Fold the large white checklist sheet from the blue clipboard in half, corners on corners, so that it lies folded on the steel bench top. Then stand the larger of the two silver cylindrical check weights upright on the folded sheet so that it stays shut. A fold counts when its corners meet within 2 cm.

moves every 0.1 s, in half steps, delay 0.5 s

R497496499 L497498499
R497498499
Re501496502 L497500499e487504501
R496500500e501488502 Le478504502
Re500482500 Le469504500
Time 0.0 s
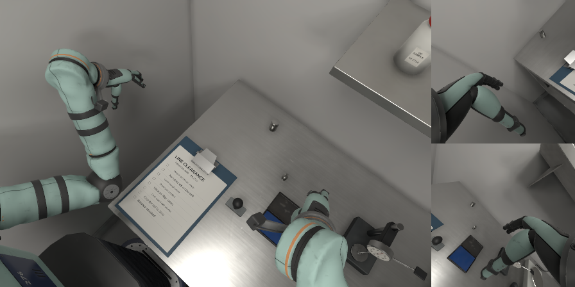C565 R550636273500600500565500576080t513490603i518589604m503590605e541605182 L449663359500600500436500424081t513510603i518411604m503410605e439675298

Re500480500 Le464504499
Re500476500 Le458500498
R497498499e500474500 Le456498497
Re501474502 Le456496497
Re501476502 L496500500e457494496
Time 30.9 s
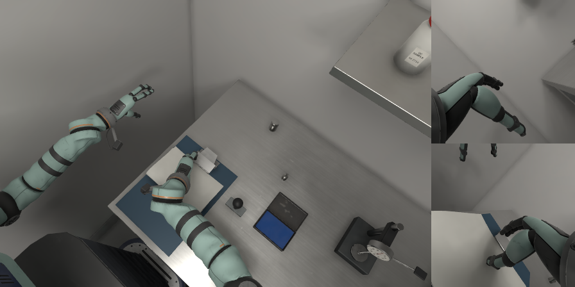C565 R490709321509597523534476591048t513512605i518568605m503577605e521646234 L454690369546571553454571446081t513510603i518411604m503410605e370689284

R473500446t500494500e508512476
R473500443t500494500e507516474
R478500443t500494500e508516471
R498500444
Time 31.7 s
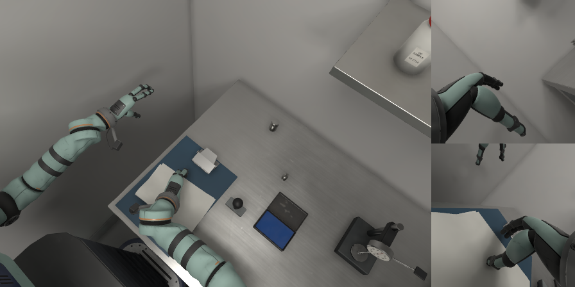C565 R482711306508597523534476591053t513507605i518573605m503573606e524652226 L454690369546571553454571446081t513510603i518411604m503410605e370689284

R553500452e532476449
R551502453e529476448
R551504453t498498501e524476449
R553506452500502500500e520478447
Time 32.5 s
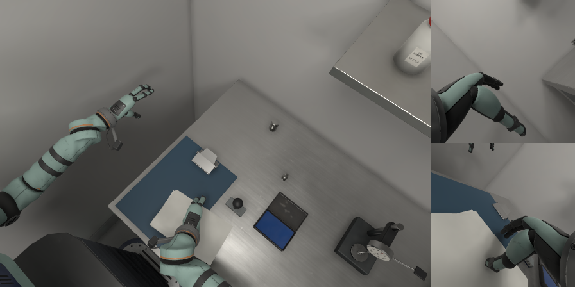C565 R500711286508597523534476591056t514505604i518573605m503573606e537645205 L454690369546571553454571446081t513510603i518411604m503410605e370689284

R553504452500504500500
R553502452500506500500t497498499
R551502453502506499500e503476456
R544502460502504499500
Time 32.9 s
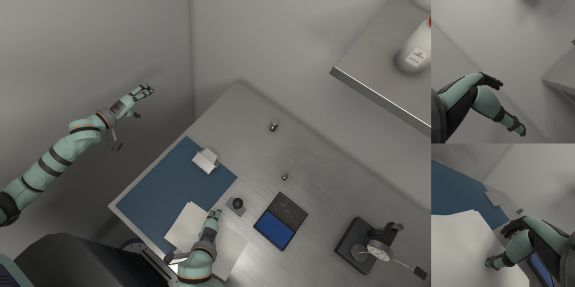C565 R511712276509597522537476590055t513505605i518573605m503573606e540640194 L454690369546571553454571446081t513510603i518411604m503410605e371689284

R533498470502504499500
R518482484
R506464494
R499454498t501501500
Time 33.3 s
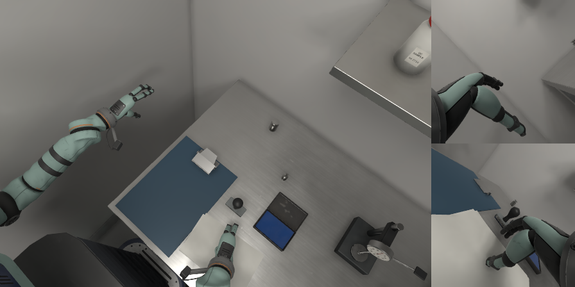C565 R522712266509597522540476588054t513506604i518573605m503573606e542634183 L454690369546571553454571446081t513510603i518411604m503410605e371689284

R497454499
R497468499t502502500
hold
hold
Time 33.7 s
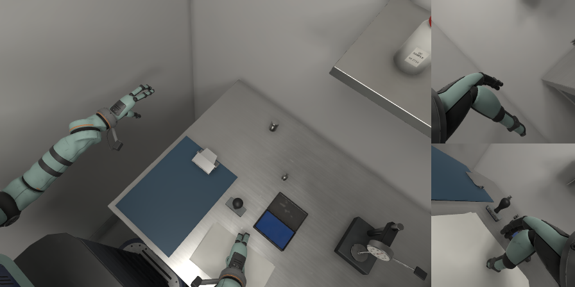C565 R527708263510597522542476588056t511504604i518573605m503573606e542629178 L454690369546571553454571446081t513510603i518411604m503410605e371689284

hold
hold
hold
R498496501
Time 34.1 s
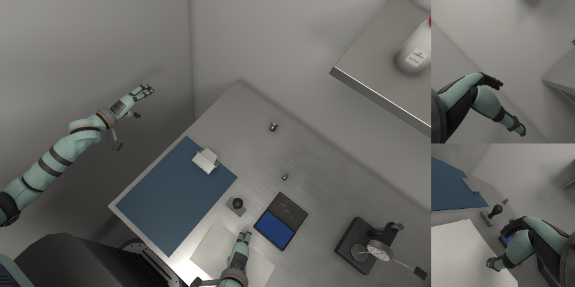C565 R527702263510597522542476588055t512506604i518573605m503573606e543625177 L454690369546571553454571446081t513510603i518411604m503410605e370689284

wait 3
R506482506502506503500i500499500m500499499
R515466516504514510500e504480507
R521452525507520515500m500499500e505474511
R527444530510526515500e505472511
R529438534511528517500
R531438537510528520500
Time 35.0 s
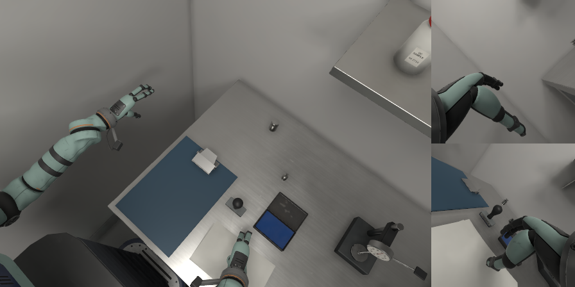C565 R527702263510597522542476587055t512506604i518573605m503573606e543625177 L454690369546571553454571446081t513510603i518411604m503410605e371689284

R531442544512528519500
R530444554515526519500
R530448569516522518500
R528452582520520516500e503502553
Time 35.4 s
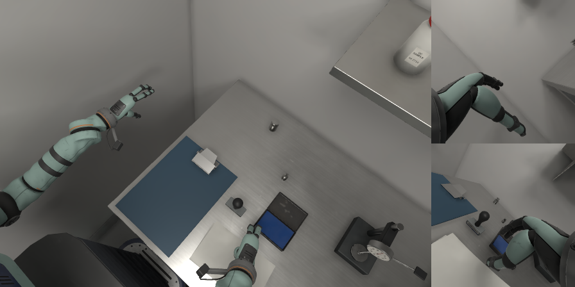C565 R533691269503596527559476577054t512506604i518572605m503572605e544619179 L454690369546571553454571446081t513510603i518411604m503410605e371689284

R530456588521518518500e502502558
R528458589521518518500e498510560
R526458590521520515500e496512564
R528458589521520515500
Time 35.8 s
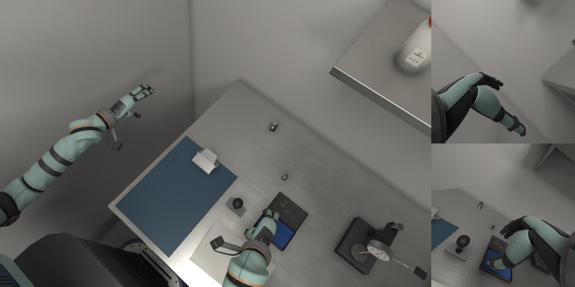C565 R539679281495593536576481562054t512506604i518572605m503572605e545616186 L454690369546571553454571446081t513510603i518411604m503410605e371689284

R527462587521518518500
R525458588522518517500
R526460590521518515500
R527462587520518516500e473506581
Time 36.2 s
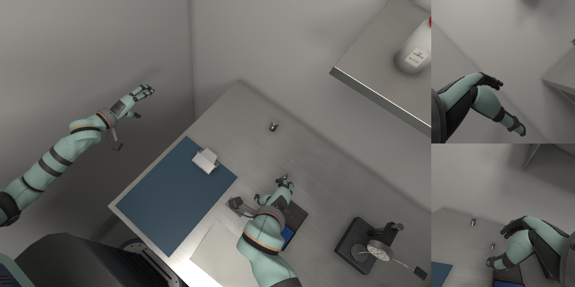C565 R546670301488586550587484547053t512506604i518572605m503572605e544617199 L454690369546571553454571446081t513510603i518411604m503410605e371689284

R525464584519518514500e468502577
R522466576518518513500e465504575
R517474556514514510500
R511480536510508505500
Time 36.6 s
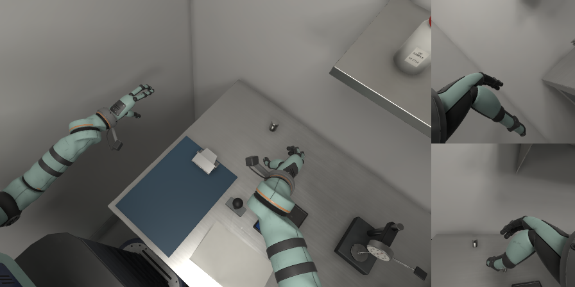C565 R552661321485575564594491532053t512506604i518572605m503572605e541620214 L454690369546571553454571446081t513510603i518411604m503410605e370689284

R505490516506504501500
R501494502
hold
hold
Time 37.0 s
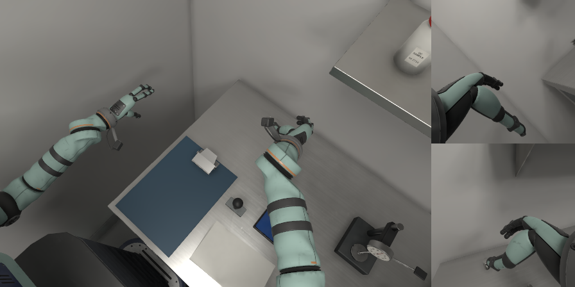C565 R557653341486564576598500519053t512506604i518572605m503572605e534620229 L454690370546571553454571446081t513510603i518411604m503410605e370689284

hold
hold
R499500498 L499500498
R499510498e497532502 L499508498e503510501
